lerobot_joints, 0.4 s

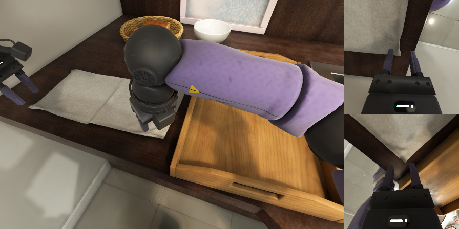R joints 96 -6 -79 92 -105 92 41, 330 140 78, 22 17 -96, 80 -59 8, 35. L joints 62 76 -30 56 -98 111 -109, 309 474 66, 3 -24 -97, -100 -8 -1, 35. Torso joints 290. Camera 131 30 349, 62 22 -75, 34 -94 0
{"right_j1.pos": 95.9, "right_j2.pos": -5.6, "right_j3.pos": -79.5, "right_j4.pos": 91.7, "right_j5.pos": -105.1, "right_j6.pos": 91.8, "right_j7.pos": 41.3, "right_grip.pos": 51, "left_j1.pos": 62.0, "left_j2.pos": 76.3, "left_j3.pos": -29.6, "left_j4.pos": 56.0, "left_j5.pos": -97.9, "left_j6.pos": 110.6, "left_j7.pos": -108.7, "left_grip.pos": 51, "t1.pos": 290.0}

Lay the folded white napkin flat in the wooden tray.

{"right_j1.pos": 96.3, "right_j2.pos": -10.7, "right_j3.pos": -79.4, "right_j4.pos": 87.9, "right_j5.pos": -108.9, "right_j6.pos": 98.1, "right_j7.pos": 77.9, "right_grip.pos": 51, "left_j1.pos": 62.2, "left_j2.pos": 76.2, "left_j3.pos": -29.6, "left_j4.pos": 55.8, "left_j5.pos": -98.1, "left_j6.pos": 110.8, "left_j7.pos": -108.8, "left_grip.pos": 51, "t1.pos": 290.0}
